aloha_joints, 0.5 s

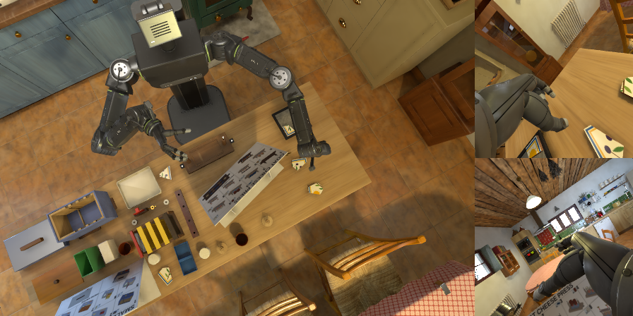R joints 74 35 -37 129 35 -66 119, 489 -24 1331, 37 92 -11, 90 -32 29, 81, tips 13 -10 103, 18 89 104, 3 90 105, -11 90 102, -24 88 86. L joints 105 41 -124 49 77 -81 94, 625 506 991, 0 -1 -100, -7 -100 1, 30, tips 13 -10 104, 13 -69 105, 5 -36 62, -9 -34 56, -19 -33 49. Torso joints 700. Base. Camera 734 78 2203, -17 5 -98, 29 96 0
[1.832, 0.717, -2.165, 0.847, 1.351, -1.411, 1.641, 0.38, 0.013, -0.010, 0.104, 0.013, -0.069, 0.105, 0.005, -0.036, 0.062, -0.009, -0.034, 0.056, -0.019, -0.033, 0.049, 1.297, 0.608, -0.650, 2.249, 0.606, -1.155, 2.075, 1.00, 0.013, -0.010, 0.103, 0.018, 0.089, 0.104, 0.003, 0.090, 0.105, -0.011, 0.090, 0.102, -0.024, 0.088, 0.086, 0.700, 0.000, 0.000, 0.000]

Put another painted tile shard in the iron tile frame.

[1.833, 0.716, -2.165, 0.848, 1.350, -1.413, 1.643, 0.38, 0.013, -0.010, 0.104, 0.014, -0.069, 0.105, 0.005, -0.036, 0.062, -0.009, -0.034, 0.055, -0.018, -0.033, 0.050, 1.295, 0.612, -0.648, 2.249, 0.609, -1.151, 2.074, 1.00, 0.013, -0.010, 0.103, 0.018, 0.089, 0.104, 0.003, 0.090, 0.105, -0.011, 0.090, 0.102, -0.024, 0.088, 0.086, 0.700, 0.003, 0.135, -0.196]
